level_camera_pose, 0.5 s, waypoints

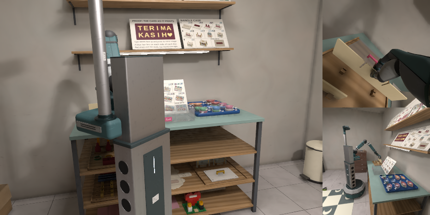R -420 340 1724, -2 99 11, -31 -11 94, 0, tips 15 41 124, 20 52 125, 5 53 125. Base. Camera 466, -1 22 98, 100 3 0
R395585681498599511469489594000t500500500i500500500m500500500 B500500500

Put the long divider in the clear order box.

R395571681499599511469489595000t503527486i499481490m500490495
